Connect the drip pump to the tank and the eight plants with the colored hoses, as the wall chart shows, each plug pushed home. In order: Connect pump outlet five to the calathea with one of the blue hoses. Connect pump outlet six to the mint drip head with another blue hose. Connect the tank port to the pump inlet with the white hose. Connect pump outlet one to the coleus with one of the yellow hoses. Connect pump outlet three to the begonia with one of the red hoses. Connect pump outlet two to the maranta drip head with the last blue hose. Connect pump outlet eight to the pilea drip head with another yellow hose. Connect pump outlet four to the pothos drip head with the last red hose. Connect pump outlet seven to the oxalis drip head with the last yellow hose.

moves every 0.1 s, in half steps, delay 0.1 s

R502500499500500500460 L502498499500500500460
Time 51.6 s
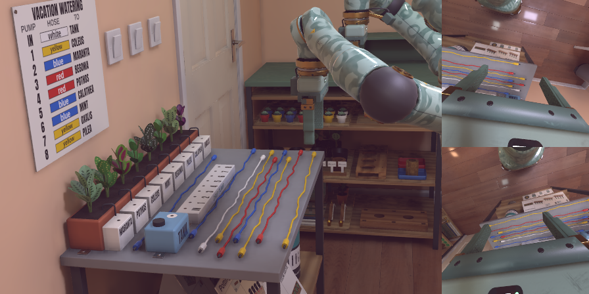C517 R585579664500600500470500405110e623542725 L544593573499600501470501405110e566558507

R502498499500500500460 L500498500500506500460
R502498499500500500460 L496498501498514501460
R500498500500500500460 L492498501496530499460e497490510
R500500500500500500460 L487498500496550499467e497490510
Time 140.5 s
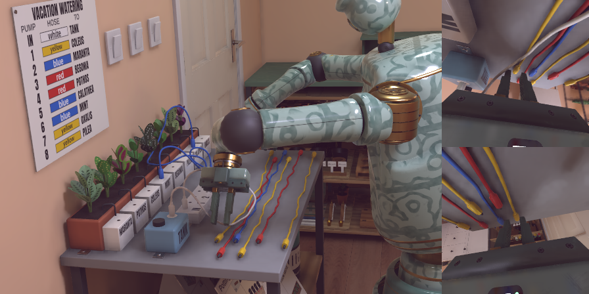C517 R532649735516579560403500525020e575589751 L491648590483579441596501474020e507583554

hold
L502500499
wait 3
R501502504 L500500494499504498500
R501506510 L498502488499508498500
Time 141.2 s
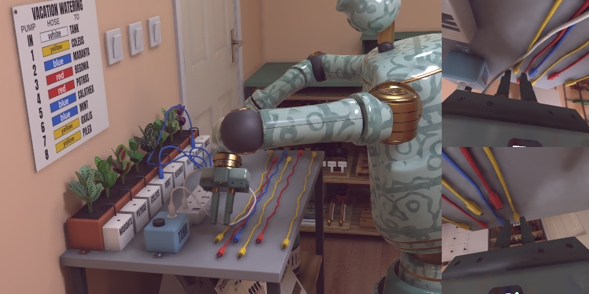C517 R532649735516579560403500525020e575589751 L491648590483579441596500473020e507584553

R502512514500498500500 L498504480498512501500
R504516518 L496508474498512501500
R505516515e514524506 L498514480500510500500
R504514513 L498520488500506500500
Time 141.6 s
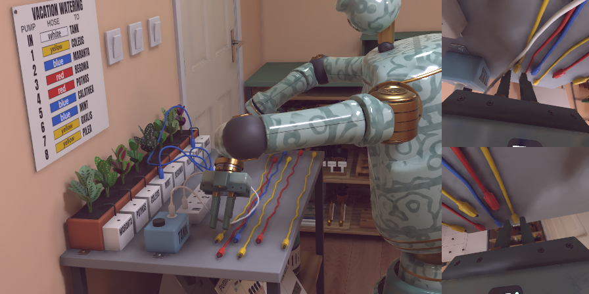C517 R532651738515579560403500525020e577591752 L490650586479579442594500466020e508585550

R503514510 L501522497
R502512508 L503520501
R501508504 L503514501
R501504502 L500508500
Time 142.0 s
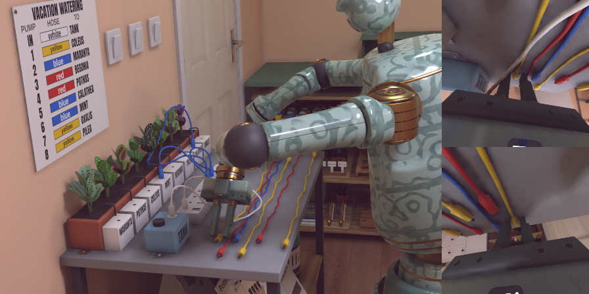C517 R533655740515579560403500525020e579595753 L491654585478579442593500464020e509590548

R503502501
hold
hold
R500502500500500500480 L502502499500500500480
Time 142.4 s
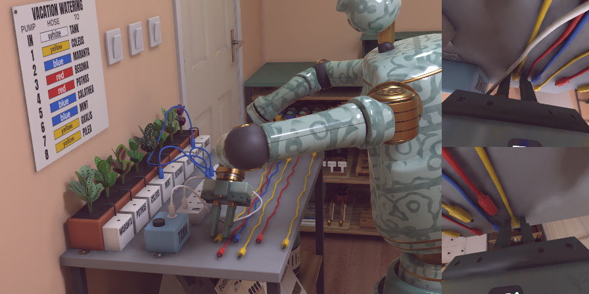C517 R533655740515579560403500525020e579596753 L490655585478579442593500464020e509590548

hold
hold
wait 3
R499494492 L499496496
R496486482 L499486490
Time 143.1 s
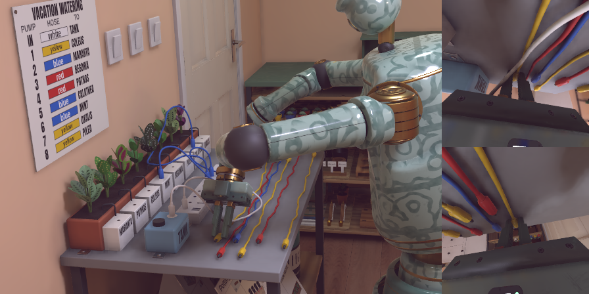C517 R533655740515579560403500525012e579596753 L490655585478579442593500464012e509590549

R491468465 L496470480
R487456447499502503500 L494456475
R482446437492506507500 L491446480504496501500
R478440431485510513500 L491440490509492503500
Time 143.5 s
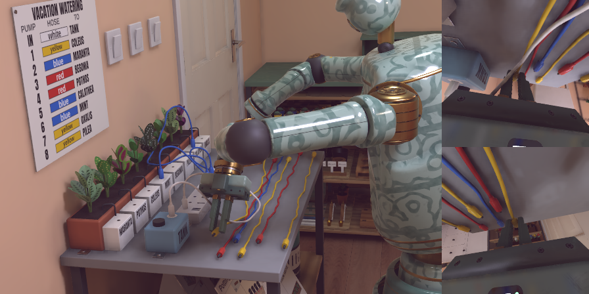C517 R530646730514580558403498526012e572588749 L489646581478580443593501465012e510584543

R474434431478516522500 L490434503512490505500
R471432428469520529500 L492432515517488507500
R468430426464522531500 L492432521519484508500
R469432428462522533500 L491434524521484508500
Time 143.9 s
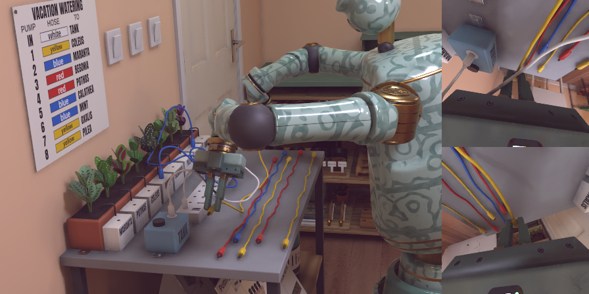C517 R524632715504592539409487540012e569580748 L487633583479585451596509473012e511575540

R469440428464522532500 L486442530524482509500
R469452430467522529500 L486454534528480510500
R469466430471520526500 L480468544533476512500
R470478432472516526500 L477480552538472515500
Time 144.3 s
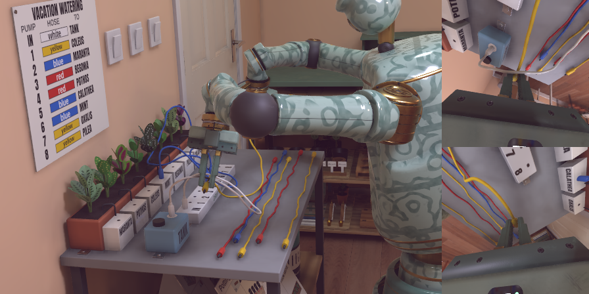C517 R518623702490598520419481556012e569578747 L484623589479591463598518488012e512571539

R472486433474514525500 L476488556543470518500
R472490433476516522500 L474490557546468519500
R472490431476516522500 L472490557545468517500
R472490433476516522500 L472490557543468518500
